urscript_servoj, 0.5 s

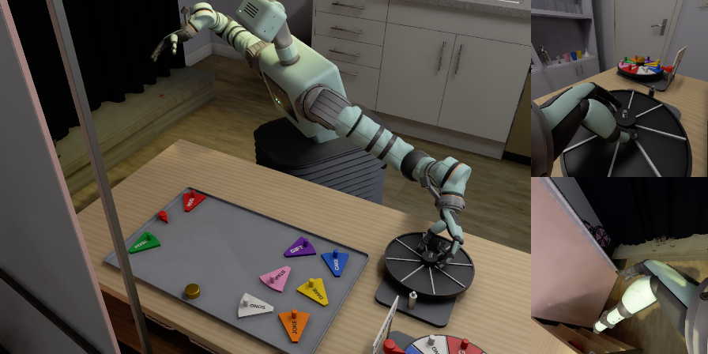R joints 4 91 56 140 -127 89 -67, 470 -287 211, 61 68 -42, 58 -74 -34, 81, tips 13 -10 103, 18 89 104, 3 90 105. L joints -27 39 91 95 89 -80 75, 157 779 61, 71 6 -70, 8 -100 0, 32, tips 13 -9 105, 13 -70 106, 6 -36 60. Torso joints 90. Base. Camera 824 1358 881, -33 -74 -59, -91 42 -2
servoj([0.0685, 1.5873, 0.9856, 2.4435, -2.2165, 1.5616, -1.1624]) # right
rq_move(0) # right
set_thumb([0.013, -0.010, 0.103]) # right
set_index([0.018, 0.089, 0.104]) # right
set_middle([0.003, 0.090, 0.105]) # right
servoj([-0.4696, 0.6889, 1.5839, 1.6657, 1.5544, -1.4013, 1.3003]) # left
rq_move(154) # left
set_thumb([0.013, -0.009, 0.105]) # left
set_index([0.013, -0.070, 0.106]) # left
set_middle([0.006, -0.036, 0.060]) # left
set_torso([0.090])
set_base([0.000, 0.000, 0.0000])

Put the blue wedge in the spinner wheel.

servoj([0.0698, 1.5891, 0.9876, 2.4421, -2.2149, 1.5630, -1.1630]) # right
servoj([-0.5376, 0.7085, 1.5680, 1.8829, 1.5588, -1.4636, 1.5572]) # left
rq_move(192) # left
set_thumb([0.013, -0.018, 0.105]) # left
set_index([0.013, -0.061, 0.106]) # left
set_middle([0.006, -0.036, 0.062]) # left
set_base([0.000, 0.000, 0.0003])
